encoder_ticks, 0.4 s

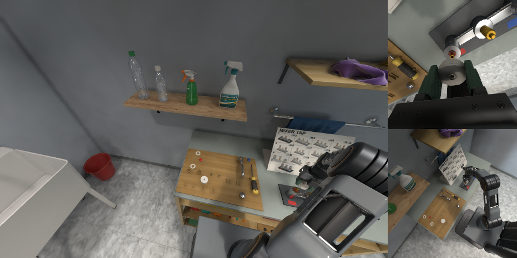R joints 39 38 99 0 44 -17, 431 -301 157, 0 1 -100, -38 -93 -1, 42. Torso joints 554. Base. Camera 21 184 808, 72 16 -68, 21 -98 0
2493,2478,3170,2053,2547,1853,42,554,0,0,2048

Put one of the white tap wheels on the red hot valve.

2493,2508,3173,2053,2513,1853,32,554,0,0,2048
